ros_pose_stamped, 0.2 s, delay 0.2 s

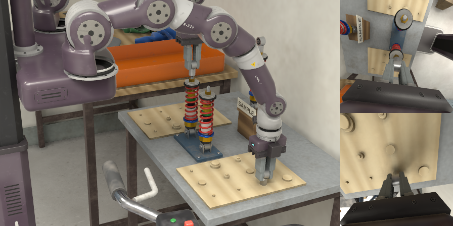R 525 -284 32, 0 0 -100, 100 -1 0, 20. L 453 53 260, 0 0 -100, -100 0 0, 18. Base. Camera -260 -1369 840, 37 82 -43, 91 -40 1
right_pose: {position: {x: 0.5253, y: -0.2838, z: 0.0324}, orientation: {x: -0.710, y: -0.704, z: 0.000, w: 0.001}}
right_gripper: {position: 0.0200}
left_pose: {position: {x: 0.4533, y: 0.0534, z: 0.2601}, orientation: {x: 0.707, y: -0.707, z: 0.001, w: 0.000}}
left_gripper: {position: 0.0179}
base: {forward: 0.0000, left: 0.0000, turn_left: 0.000}

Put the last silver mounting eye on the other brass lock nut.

right_pose: {position: {x: 0.5252, y: -0.2834, z: 0.0318}, orientation: {x: -0.710, y: -0.704, z: 0.000, w: 0.001}}
right_gripper: {position: 0.0000}
left_pose: {position: {x: 0.4534, y: 0.0536, z: 0.2519}, orientation: {x: 0.707, y: -0.707, z: 0.002, w: 0.000}}
left_gripper: {position: 0.0003}
base: {forward: 0.0000, left: 0.0001, turn_left: 0.000}
